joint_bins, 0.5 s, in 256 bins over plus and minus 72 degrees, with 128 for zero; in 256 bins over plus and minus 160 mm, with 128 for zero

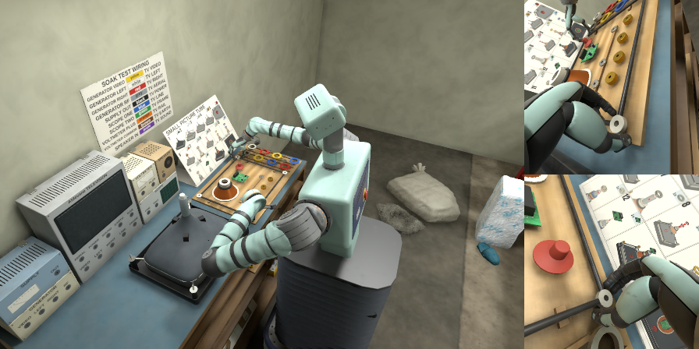R joints 42 51 -17 63 92 -70 -14, 608 -399 807, 0 0 -100, 87 50 0, 33, tips 12 17 105, 20 62 105, 5 62 105. L joints 56 30 -71 120 52 -85 73, 361 -46 807, -1 0 -100, -67 75 0, 20, tips 13 -17 105, 13 -62 106, 5 -37 62. Torso joints 224. Base. Camera -99 873 1868, 32 -71 -63, -91 -41 0

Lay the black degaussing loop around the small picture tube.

128 128 128 128 128 128 128 48 128 134 128 128 121 128 128 121 128 128 128 128 128 128 128 128 0 128 123 128 128 133 128 128 128 128 128 128 128 128
